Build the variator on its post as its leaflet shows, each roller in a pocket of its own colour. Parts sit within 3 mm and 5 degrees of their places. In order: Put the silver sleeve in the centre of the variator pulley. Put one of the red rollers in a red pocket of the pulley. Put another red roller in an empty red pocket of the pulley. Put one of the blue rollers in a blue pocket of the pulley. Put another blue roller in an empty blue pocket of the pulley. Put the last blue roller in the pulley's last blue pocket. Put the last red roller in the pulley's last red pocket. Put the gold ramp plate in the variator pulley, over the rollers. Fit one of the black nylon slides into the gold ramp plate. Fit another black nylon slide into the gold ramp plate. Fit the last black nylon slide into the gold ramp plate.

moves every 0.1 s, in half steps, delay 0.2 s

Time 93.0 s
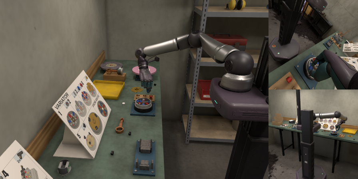C526 R521650546500600500532500405003t515533624i516557625m507545563r490541557l478542551e589570553

R497536473
R501524492500496500500
hold
hold
hold
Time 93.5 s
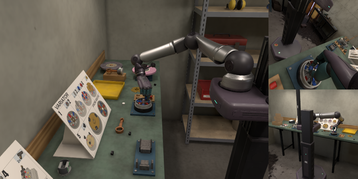C526 R519657539500600500541500409003t515533624i516557625m507545563r490542556l478542551e585573552

hold
R503498497503500503500
R506500496505502504500
R506500494509502505500
R507502492509504503500
R506504496
R503508497504502501500
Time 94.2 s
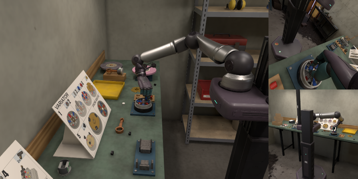C526 R520657539498600503540504408003t515533624i516557625m507545563r490542556l478542551e587571552

R503512499
R501514498
R501514498
R501514496
R503510497
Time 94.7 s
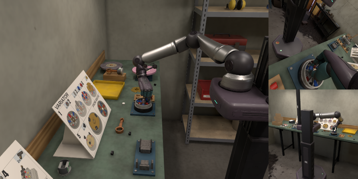C526 R520660538498600505539506408003t515533624i516557625m507545563r490542556l478542551e587572552

hold
R503502499
hold
hold
Rt501508498i501492497r500501500
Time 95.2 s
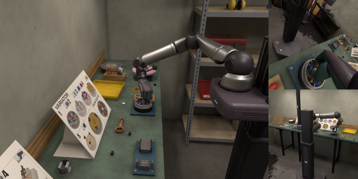C526 R520661538498600505539506408003t515533624i516557625m507545563r490542556l478542551e587572552

Rt500503499i500497499
Rt500499500i500501500r500499500
Rt500497500i500503500r500499500
Rt500496500i499504500
hold
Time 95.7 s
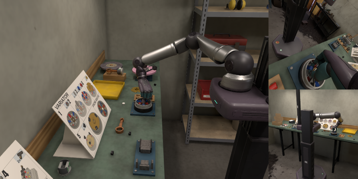C526 R520661538498600505539506408005t515532624i516559626m507545563r490542556l478542551e587572552

Rt500499500
Rt500501500i499503500
R503496499
R503476499
R504456501500502500500
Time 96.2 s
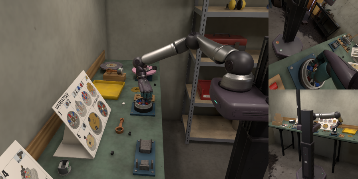C526 R520661538498600505539506408009t515529624i515561625m507545563r490541556l478542551e587572552

R506440519498512499500i500501500e522472504
R511440540498524499500i500502500m500500502r500499502l500499501e533478507
R517458565496534499500i500501500m500497504l501497503e541494510
R522482582496540499500t500499500m500499507r500499506l500498505
R523502591494544498500m499500504
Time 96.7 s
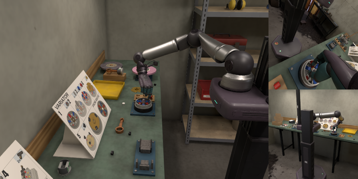C526 R521652542498600505531505405010t515530624i515564625m507545564r490541557l478541551e592568553

R523516591494546500500m499500503l500500502
R523528584494544500500m500500502r500500502l500501503
R522538576496542501500m500500502r500500502
R516546552498530499500m500500502r500500502
R509546529500518500500m500500502r500500502
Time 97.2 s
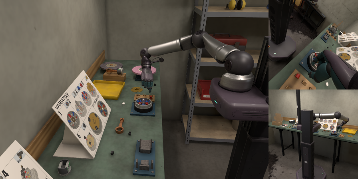C526 R525654561500600501501501400010t515529624i515565625m506543570r490540563l478540557e598574555

R503534510m500500502r500500502l501500501
Rm500500502l501499501
Rm500500502
Rm500501502
hold
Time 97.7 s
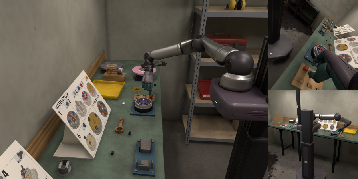C526 R527661566500600500490500401010t515529624i515565625m507543573r490540566l479540559e598578555

hold
R508510496t500498500i500502500
R513520494
R515528495i500501500
R510526495e504520501
R505522498e497522501
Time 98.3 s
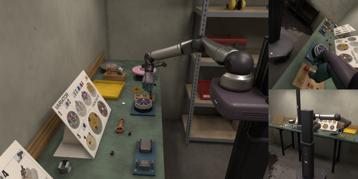C526 R528664566500600500490500401013t515528624i515566625m507544575r490540566l479539559e598579556

R501518496
R501512498
hold
hold
hold
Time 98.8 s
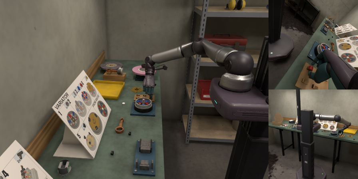C526 R528668566500600500490500401013t515527624i515566625m507544575r490540566l479539559e598582556

Rt500504500i500495500
hold
Rt500504500i500495500
Rt500503500i500495500
Rt500503500
Rt500503500
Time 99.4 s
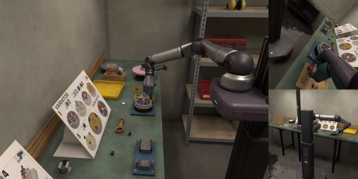C526 R528668566500600500490500401006t515531624i515561626m507544575r490540566l479539559e598582555

Rt500499500
Rt500503499i501494498m500500499r500500499
Rt501508498i502489497m500500497r500500497l500500498
Rt501511497i502488496
R503496497t501511497m500500497r500500497l501500497
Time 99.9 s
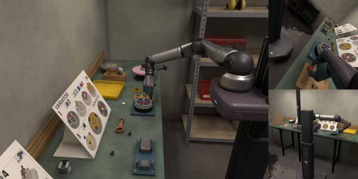C526 R528668566500600500490500401004t515532624i516558625m507544574r490540566l479539559e598582555

R503484497t501512496m500500497r500500497
R503470499500502500500m500500497l501501498
R501462498500514500500m500500497r500500497l500500498
R501462496500526500500i502489496m500500497r500500497l500500498
R501460496500536500500
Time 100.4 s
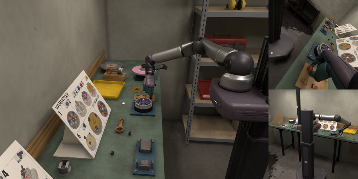C526 R528665566500600500488500401003t515533624i516557625m507544569r491540561l479540555e600579556

R500458494500544500500t502511497m500500497r500501498l500501498
R496458488500548500500
R493460483500548500500m500500497r499501498l500501498e550468503
R489464477499548502500
R488468475499548502500
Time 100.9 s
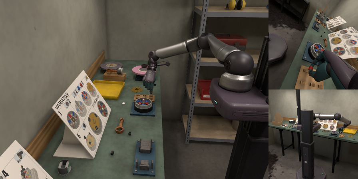C526 R528657565501600500462500408003t515533624i516557625m507544565r491541558l479540553e609572557

R485474471499548502500m500501499r500502499l500501499
R484478467500548500500
R481482464500548500500
R481484464500548500500
R481488464499548502500
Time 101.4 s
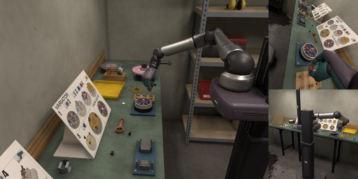C526 R525652559501600500433500426003t515533624i516557625m507545563r490542556l478542551e617564556

R482490462499548502500
R480492461499548502500
R480494461500550500500
R478496460500548500500
R480498461502548501500
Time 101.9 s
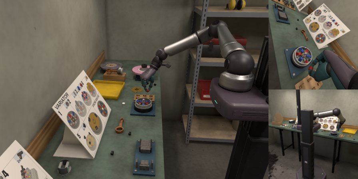C526 R520650552500600499411500454003t515533624i516557625m507545563r490542556l478542551e618553553

R480502461502548501500
R482508462500548500500
R483516469500548500500
R489524477500544500500
R494530487502534501500
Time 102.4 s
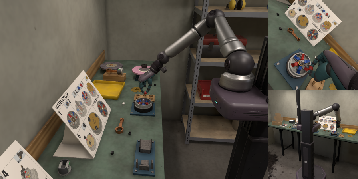C526 R516651544501600499401500487003t515533624i516557625m507545563r490542556l478542551e605538546

R498532493502524501500
R501522498
R503512499
hold
hold
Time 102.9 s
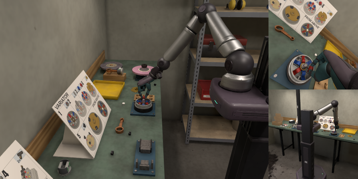C526 R514657542500600500400500507003t515533624i516557625m507545563r490542556l478542551e594534542

hold
hold
R501500498501502503500
R501502498501504504500
R501506498
R503510499
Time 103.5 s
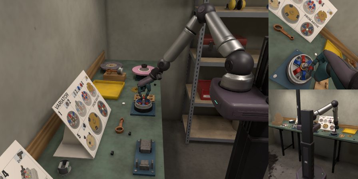C526 R514657542499600500400499508003t515533624i516557625m507545563r490542556l478542551e594534542

R503512499
R503514499
R503514499
R503514499
R501510498
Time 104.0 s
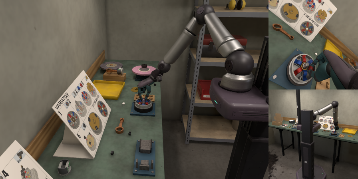C526 R514660542499600500400499509003t515533624i516557625m507545563r490542556l478542551e593536543

hold
hold
hold
Rt502509498i501492498
R503498499t500503499i500497499
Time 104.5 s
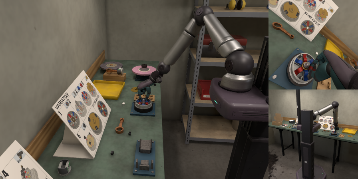C526 R514661542498600500400499509003t515533624i516557625m507545563r490542556l478542551e592537543

Rt500499500i500501500
Rt500496500i500503500
Rt500496500i500504500
hold
hold
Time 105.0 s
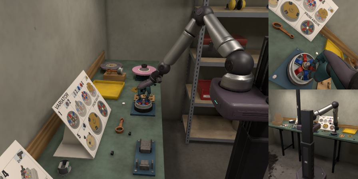C526 R514661542498600500400498509008t515530624i516560626m507545563r490542556l478542551e592537543

hold
R503496499
R503484499t501498500
R503468497
R503448499t500499500
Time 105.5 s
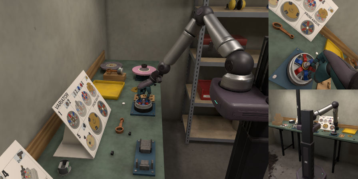C526 R514661542499600500400499509010t515528624i516562626m507545563r490542556l478542551e593537543

R503438499t499502500i499502500m500500502r500498502l500499501
R503440499m500499506r500498506l501498505
R501450496i499502500m500499504r500500505l500499504
R503470497m499499507r500500503l500499503
R501484498r500500502l500500502
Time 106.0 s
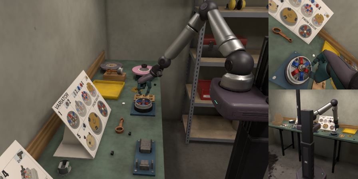C526 R515650542499600500400499509010t515529624i515564626m507544568r490541561l479540555e597529539

Rm500500505r500500502
Rm500500502r500500502l500500502
Rm500500502r500500502
Rr500500502l500500502
Rt500498501i500502500m500500502
Rt500490502i500512502m499501510
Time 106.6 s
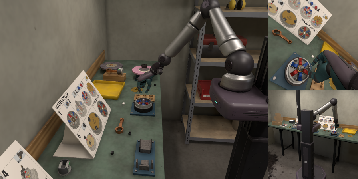C526 R514648542498600500400498509010t515529624i515565626m506544574r490541565l478540558e597528539

Rt500476502i503526502m498514535
Rt500466499i507534499m497543548r500499501
Rt500469497i506528497m499558539l501499501
Rt500480497i506517496m502544517
Rm503525502
Rm502511499
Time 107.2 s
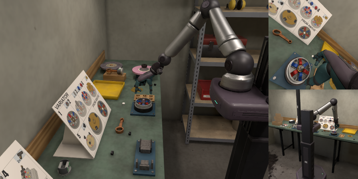C526 R514648542498600500400498509087t515494624i521602626m504590626r490540566l479539559e597528539

Ri501501500
R501498503t500511502i500490502m500492500
R499498521499502502500t500511501i500483501m500488500
R497498544500504500500t500514501i500486501m500488500
R495498564500508500500t500510500i500490500m500488500
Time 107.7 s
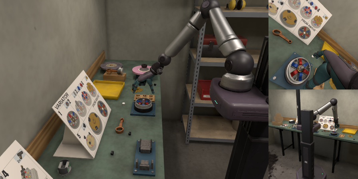C526 R514648543498600500400498509092t515494624i524600626m506601625r490540566l479539560e598528539

R493498574500508500500t500511500i500489500m500488500
R492498578500508500500t500511500i500489500m500488500
R491498580500508500500t500511500i500490500m500488500
R492498582502510501500t500510500i500495500m500489500
R491498580502510501500t500508500i500495500m500495500
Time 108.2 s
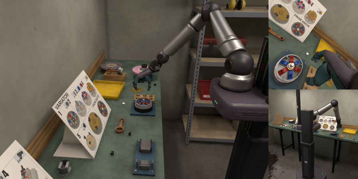C526 R513648556499600500401499514055t515511625i524580626m506582625r490540566l479539560e601534543

R491496580500510500500t500502500i500496500m500497500
R491496580500508500500i500498500
R493496580500508500500t501504499i500497499m500496499r500500499l500500499
R493498580500508500500t500501500i500499500m500499500r499500500l500501500
R494498578500510500500t500505499i500497499m500498499l500500499
